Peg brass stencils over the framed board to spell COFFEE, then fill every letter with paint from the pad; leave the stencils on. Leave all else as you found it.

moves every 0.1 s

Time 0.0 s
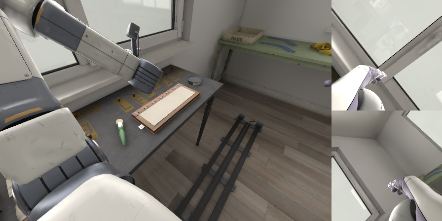C544 R607531323432493573569460560096t515488623i521606624m504606625r487607622l472604602e623590204 L462539374498506600600497502096t515512623i521394624m504394625r487393622l472396602e423494318 E542543

hold
R500499500 L500499500
R500495500e500495500 L500495500e500495500
R500489500e500489500 L500489500e500489500
R500484500e500484500 L500484500e500484501
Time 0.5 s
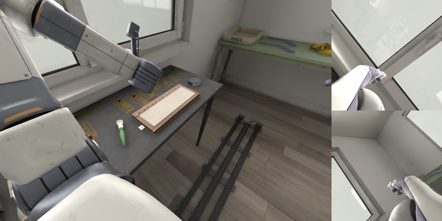C544 R607531323432493573569460560096t515488623i521606624m504606625r487607622l472604602e623589204 L462539374498506600600497502096t515512623i521394624m504394625r487393622l472396602e423494317 E542543

R500481500e500480500 L500480500e500481500
R500476500e500478501 L500477500e499478498
R500474500e501477502 L500474500e498477496
R500476500e500478501 L500476500e499478498
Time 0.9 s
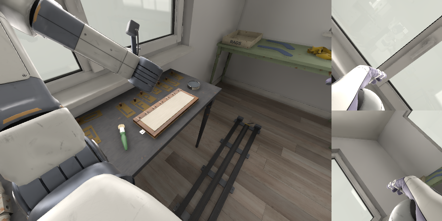C544 R607529323432493573569460560096t515488623i521606624m504606625r487607622l472604602e624589204 L462538374498506600600497502096t515512623i521394624m504394625r487393622l472396602e423493317 E542543

R500479500e500479500 L500479500e500479500
R500480500e500480500 L500480500e500479501
R500479500e500479500 L500479500e500479500
R500478500e500479500 L500478500e500479500
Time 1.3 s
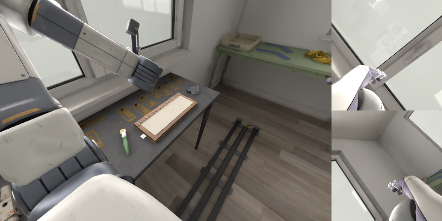C544 R607529323432493573569460560096t515488623i521606624m504606625r487607622l472604602e624589204 L462537374498506600600497502096t515512623i521394624m504394625r487393622l472396602e423493316 E542543

R500479500e500479500 L500479500e500479500
R500479500e500479500 L500479500e500479500
R500480500e500480499 L500481500e500479501
R500479500e500479500 L500479500e500479500
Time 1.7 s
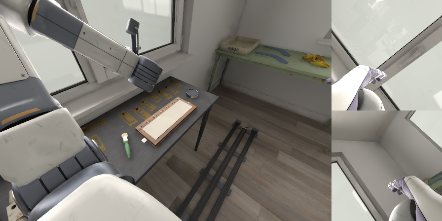C544 R607529323432493573569460560096t515488623i521606624m504606625r487607622l472604602e624589205 L462537374498506600600497502096t515512623i521394624m504394625r487393622l472396602e423493316 E542543

R500480500e500480500 L500480500e500479500
R500479500e500480500 L500479500e500479500
R500478500e500479500 L500479500e500479500
R500480500e500479499 L500480500e500479501
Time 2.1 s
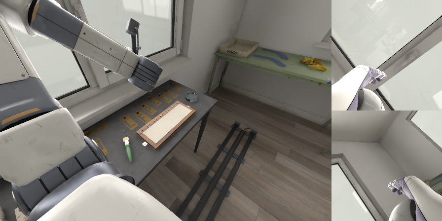C544 R607529323432493573569460560096t515488623i521606624m504606625r487607622l472604602e624589205 L462537374498506600600497502096t515512623i521394624m504394625r487393622l472396602e423493316 E542543

R500480500e500479499 L500479500e500479500
R500480500e500480499 L500480500e500479500
R500479500e500480500 L500480500e500480500
R500480500e500480500 L500481500e500480501
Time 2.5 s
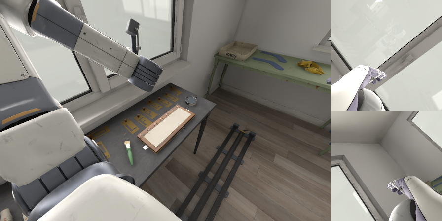C544 R607529323432493573569460560096t515488623i521606624m504606625r487607622l472604602e624589205 L462537374498506600600497502096t515512623i521394624m504394625r487393622l472396602e423493317 E542543

R500480500e500480500 L500480500e500480500
R500481500e500480499 L500480500e500480500
R500483500e499481499 L500482500e501481502
R500487500e499483497 L500487500e502483505
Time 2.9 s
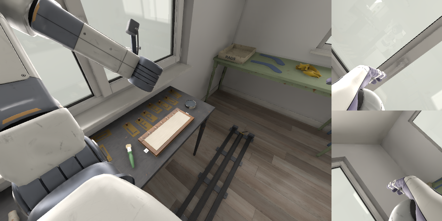C544 R607530323432493573569460560096t515488623i521606624m504606625r487607622l472604602e624589204 L462538374498506600600497502096t515512623i521394624m504394625r487393622l472396602e423494317 E542543

R500493500e499490498 L500493500e502490504
hold
hold
hold
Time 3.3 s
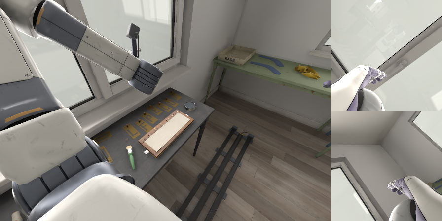C544 R607531323432493573569460560096t515488623i521606624m504606625r487607622l472604602e623590204 L462539374498506600600497502096t515512623i521394624m504394625r487393622l472396602e423494318 E542543

hold
hold
L500500500
L500502501499500499500
L501507502497501497500
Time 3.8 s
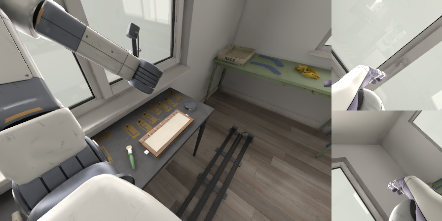C544 R607531323432493573569460560096t515488623i521606624m504606625r487607622l472604602e623590204 L462540374498507600600496502096t515512623i521394624m504394625r487393622l472396602e423494318 E542543

L501514503495502495500e497504502
L502521503493502492500e497505503
L504527503491502489500e495509505
L506533503489502486500e492513507
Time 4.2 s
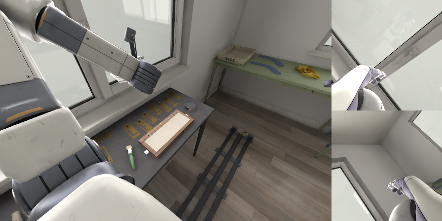C544 R607531323432493573569460560096t515488623i521606624m504606625r487607622l472604602e623590204 L463550376503517598599483500096t515512623i521394624m504394625r487393622l472396602e421497320 E542543

L508539502487503484500e491515507
L511545500485503481500e490517508
L514549496483502478500e489519508
L518552492481501475500e488522509
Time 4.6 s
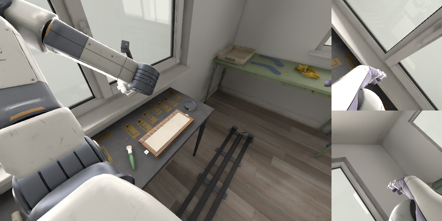C544 R607531323432493573569460560096t515488623i521606624m504606625r487607622l472604602e623590204 L469570375514536592589455504096t515512623i521394624m504394625r487393622l472396602e418504323 E542543

L524553487479500472500e486525509
L529553481478499469500e486526508
R500500500 L535550476477497467500e486529508
L540546470475495464500e485533507
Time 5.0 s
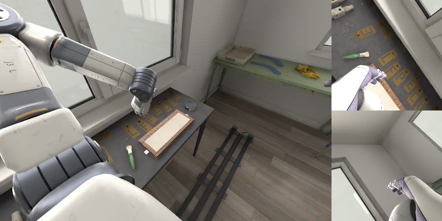C544 R607531323432493573569460560096t515488623i521606624m504606625r487607622l472604602e623590204 L483593365532553578559424527096t515512623i521394624m504394625r487393622l472396602e413515327 E542543

L545539467474493463500e486535507
L550530464472491461500e488538506
L554520463470488460500e488539505
L555508464468486459500e488541502
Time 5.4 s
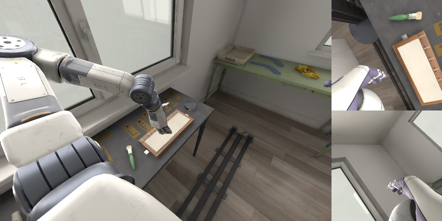C544 R607531323432493573569460560096t515488623i521606624m504606625r487607622l472604602e623590204 L505605350553557562506424565096t515512623i521394624m504394625r487393622l472396602e408531330 E542543

L555496467466483458500e488543500
L553485473465481458500e490545499
L549475481464480459500e492545499
L542468491463479460500e494546496
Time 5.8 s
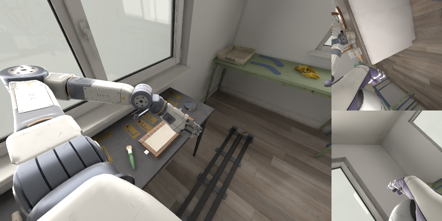C544 R607531323432493573569460560096t515488623i521606624m504606625r487607622l472604602e623590204 L527597339569549553451478585096t515512623i521394624m504394625r487393622l472396602e404549330 E542543

L535463502462477460500e496546494
L525462514462476461500
L516463523461476462500
L505468531460475463500e500548487
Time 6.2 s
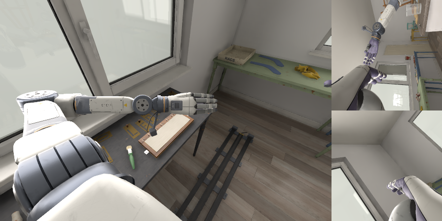C544 R607531323432493573569460560096t515488623i521606624m504606625r487607622l472604602e623590204 L536581346575538554435554553096t515512623i521394624m504394625r487393622l472396602e403567327 E542543

L496475537458475464500
L489485541456475466500e506544485
L483497543455475467500e508542485
L478510542456475470500e509539484
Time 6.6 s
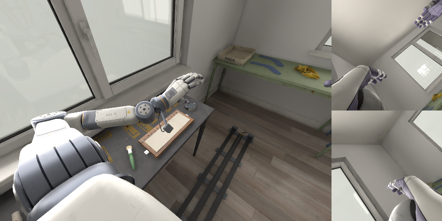C544 R607531323432493573569460560096t515488623i521606624m504606625r487607622l472604602e623590204 L531577364573538557466592482096t515512623i521394624m504394625r487393622l472396602e405585321 E542543

L476522537458476473500e511538483
L475531531460477475500e512535483
L476539524461478478500e514533483
L479544516463479481500e513529484
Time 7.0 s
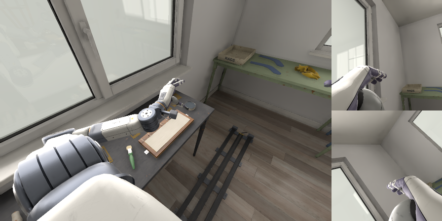C544 R607531323432493573569460560096t515488623i521606624m504606625r487607622l472604602e623590204 L520591376569546556511569429096t515512623i521394624m504394625r487393622l472396602e409600314 E542543

L482546508466480484500e514526485
L485544502470483487500e513523486
L488542497473485490500e512520488
L490539493475487492500e511517489
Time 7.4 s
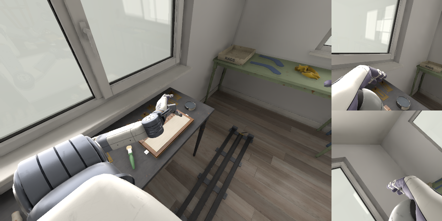C544 R607531323432493573569460560096t515488623i521606624m504606625r487607622l472604602e623590204 L514610376566556550541529414096t515512623i521394624m504394625r487393622l472396602e414610307 E542543

L493534490479489494500e510513490
L495528490482491495500e508511492
L496522491486493496500e507509494
L497517492489494498500e506507495
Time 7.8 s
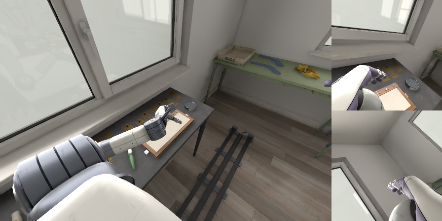C544 R607531323432493573569460560096t515488623i521606624m504606625r487607622l472604602e623590204 L512621372565563544553504415096t515512623i521394624m504394625r487393622l472396602e418615303 E542543

L498511494493496499500e504504497
L500505498
L500502500499500500500
L500500500
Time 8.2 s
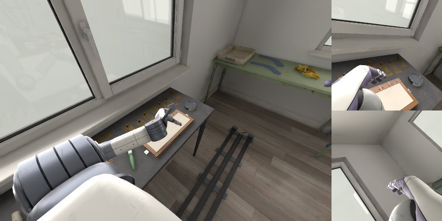C544 R607531323432493573569460560096t515488623i521606624m504606625r487607622l472604602e623590204 L511624371564564542555500417096t515512623i521394624m504394625r487393622l472396602e419616303 E542543

hold
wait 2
R500500499500499502500
R500499498501499504500
R500498497501498508500
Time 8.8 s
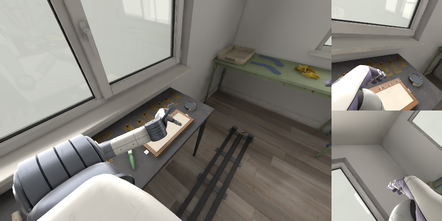C544 R607531322432491573570461560096t515488623i521606624m504606625r487607622l472604602e623590204 L511624370564564542555500416096t515512623i521394624m504394625r487393622l472396602e419616303 E542543

R500497496501496511500e499502498
R500496495502495515500e500501496
R501495493502494518500
R502496491502492522500
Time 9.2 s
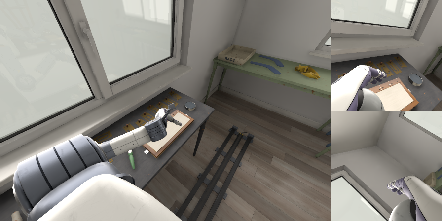C544 R607528320431475568572475564096t515488623i521606624m504606625r487607622l472604602e622592203 L511624370564564542555500416096t515512623i521394624m504394625r487393622l472396602e419616303 E542543

R504495489503491525500e496507494
R506495488504490527500e497506492
R509495487504489530500e496508492
R511496486504488533500e494510493
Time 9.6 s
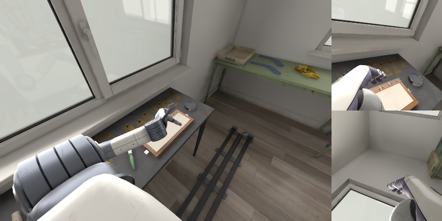C544 R610525314438446556567500574096t515488623i521606624m504606625r487607622l472604602e621595200 L511624370564564542555500416096t515512623i521394624m504394625r487393622l472396602e419616303 E542543

R513497485505486537500e494511492
R516499483506485539500e494511492
R519502483507484540500e493512490
R521505482507483542500e492511489
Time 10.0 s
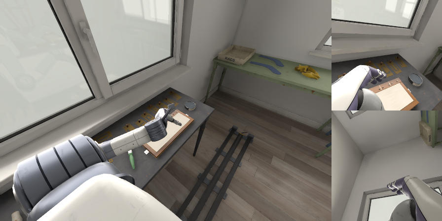C544 R618524307467414540542525587096t515488623i521606624m504606625r487607622l472604602e618600196 L511623370564564542555500416096t515512623i521394624m504394625r487393622l472396602e419616303 E542543

R524508482508482544500e491512489
R525512482510481546500e490513489
R526517483511481547500e489513488
R527522482513480548500e489512487
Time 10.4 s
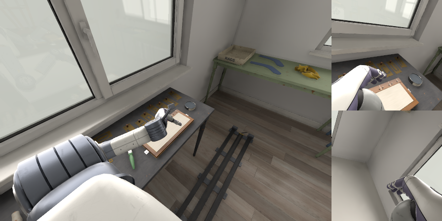C544 R631529299521406526498526597096t515488623i521606624m504606625r487607622l472604602e614605191 L511624370564564542555500416096t515512623i521394624m504394625r487393622l472396602e419616303 E542543

R526526483514480548500e489512486
R524530483515481549500e488512486
R523534484517481550500e488511486
R520537484519482550500e488510485
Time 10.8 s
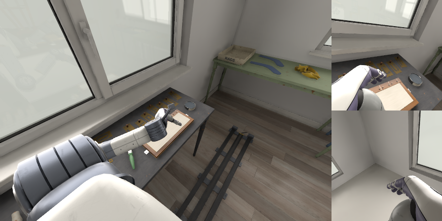C544 R643542291574436522463489592096t515488623i521606624m504606625r487607622l472604602e609609184 L511623370564564542555500416096t515512623i521394624m504394625r487393622l472396602e419616303 E542543

R517539485520484549500e488509485
R513541485521486549500e487508485
R510542485523488549500e487507485
R507542485524490547500e488507485
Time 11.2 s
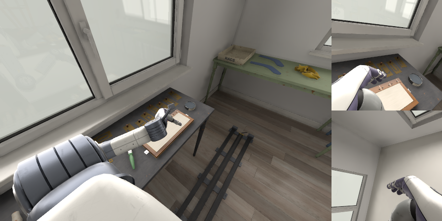C544 R650561285595491529472438573096t515488623i521606624m504606625r487607622l472604602e604613177 L511624370564564542555500416096t515512623i521394624m504394625r487393622l472396602e419616303 E542543

R506544485524493546500e488506484
R504544484524496545500e488506485
R503543483524499543500e487505485
R500541483523502540500e488504486
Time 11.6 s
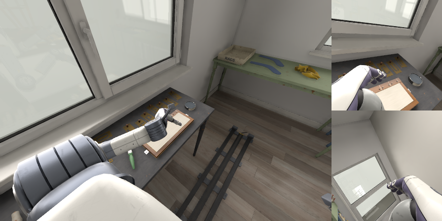C544 R652582279582539542519413545096t515488623i521606624m504606625r487607622l472604602e599615171 L511623370564564542555500416096t515512623i521394624m504394625r487393622l472396602e419616303 E542543

R499539482523504538500e489503486
R497537482522506536500e489502487
R496536482521508534500e489502487
R495533482520510531500e490501488
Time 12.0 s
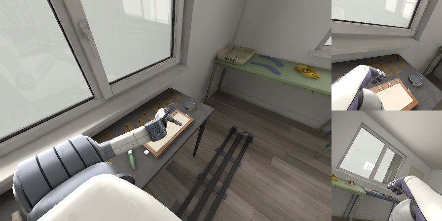C544 R650599272558562553566426514096t515488623i521606624m504606625r487607622l472604602e594616165 L511624370564564542555500416096t515512623i521394624m504394625r487393622l472396602e419616303 E542543

R495531482519511529500e491501489
R494528481517511527500e492500489
R494525482516511524500e492500489
R494523483514512521500e493500491
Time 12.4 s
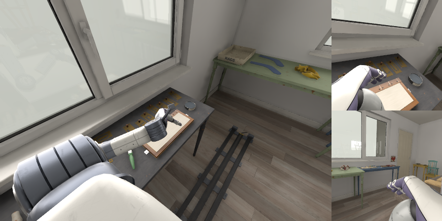C544 R647611264541566563590458485096t515488623i521606624m504606625r487607622l472604602e590616160 L511624370564564542555500416096t515512623i521394624m504394625r487393622l472396602e419616303 E542543

R494521484512512519500e494500492
R494519486510511516500e494499493
R495516487509510514500e495499494
R495513488507509512500e496499495
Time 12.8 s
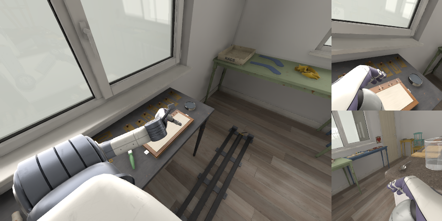C544 R644619258536565567593485465096t515488623i521606624m504606625r487607622l472604602e587616156 L511624370564564542555500416096t515512623i521394624m504394625r487393622l472396602e419616303 E542543

R495511490506507510500e497500495
R496509492505506508500e497499496
R498507494503505505500e498500498
R499504497502503503500e499500499
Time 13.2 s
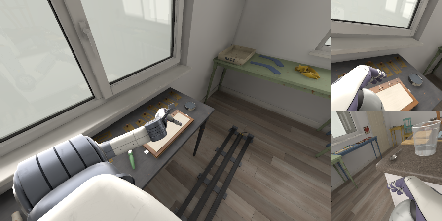C544 R642623254534564568590498456096t515488623i521606624m504606625r487607622l472604602e586616155 L511623370564564542555500416096t515512623i521394624m504394625r487393622l472396602e419616303 E542543

hold
hold
hold
B501500502
B503500507
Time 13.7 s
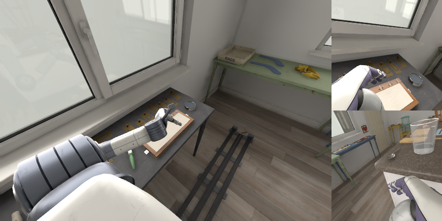C544 R642623254534564569589500455096t515488623i521606624m504606625r487607622l472604602e586616155 L511623370564564542555500416096t515512623i521394624m504394625r487393622l472396602e419616303 E542543

R500500500 B507500514
B511500521
B515500528
B518499535
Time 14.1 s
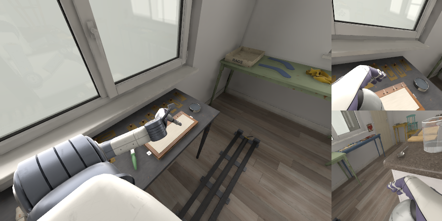C544 R642623254534564569589500455096t515488623i521606624m504606625r487607622l472604602e586616155 L511623371564564542555500416096t515512623i521394624m504394625r487393622l472396602e419616303 E542543

B522498541
B526498547
B530497553
B533495558
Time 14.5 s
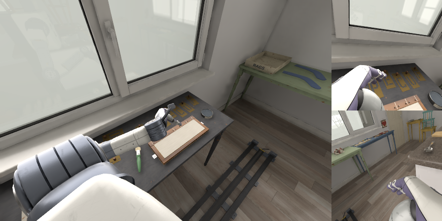C544 R642623254534564569589500455096t515488623i521606624m504606625r487607622l472604602e586616155 L511623371564564542555500416096t515512623i521394624m504394625r487393622l472396602e419616303 E542543

B537492563
B539490567
B543487572
B545484575
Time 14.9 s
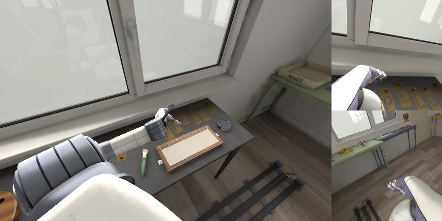C544 R642623254534564569589500455096t515488623i521606624m504606625r487607622l472604602e586616155 L511623371564564542555500416096t515512623i521394624m504394625r487393622l472396602e419616303 E542543

B548480579
B548476581
B548472583
B548469584
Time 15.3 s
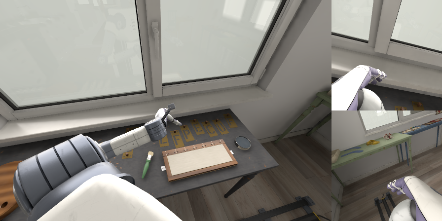C544 R642624254534564569589500455096t515488623i521606624m504606625r487607622l472604602e586616154 L511623370564564542555500416096t515512623i521394624m504394625r487393622l472396602e419616303 E542543

B547465585
B543462584
B541460584
B538459583
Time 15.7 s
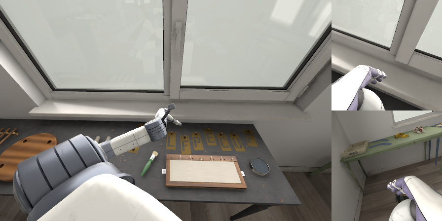C544 R642624254534564569589500455096t515488623i521606624m504606625r487607622l472604602e585616155 L511623370564564542555500416096t515512623i521394624m504394625r487393622l472396602e419616303 E542543

B534457582
B530457580
B525458576
B521459573
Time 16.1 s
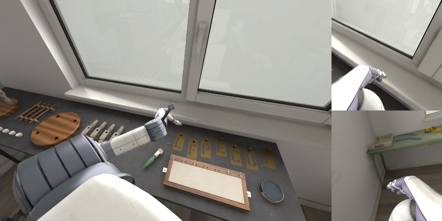C544 R642624254534564569589500455096t515488623i521606624m504606625r487607622l472604602e585616154 L511623370564564542555500416096t515512623i521394624m504394625r487393622l472396602e418616303 E542543

B518461568
B515463565
B511467560
B508470555
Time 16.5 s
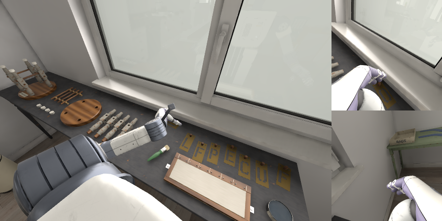C544 R642624254534564569589500455096t515488623i521606624m504606625r487607622l472604602e585616154 L511623370564564542555500416096t515512623i521394624m504394625r487393622l472396602e418616303 E542543

B506473550
B505477544
B503481536
B501484530
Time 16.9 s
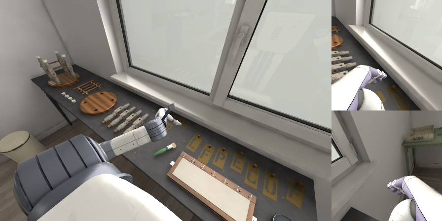C544 R642624254534564569589500455096t515488623i521606624m504606625r487607622l472604602e585616154 L511623370564564542555500416096t515512623i521394624m504394625r487393622l472396602e419616303 E542543

B501488523
B501492517
B500495510
hold
